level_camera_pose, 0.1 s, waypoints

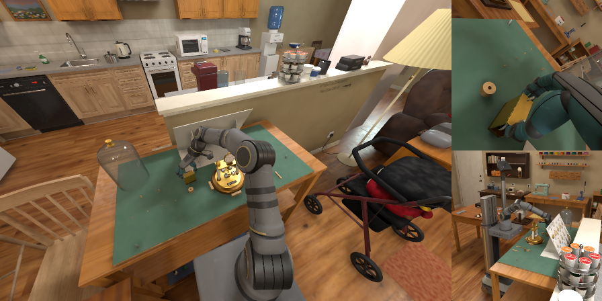R -181 585 462, 0 100 0, -86 0 -51, 52, tips 13 7 105, 20 71 106, 6 71 105. Base. Camera 659, 0 68 73, 100 0 0
R455646366500600500414500449052t500500500i500500500m500500500 B500500500

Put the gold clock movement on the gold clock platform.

R455641366500600500414500449037t501513499i500494500m500493499 B500501500
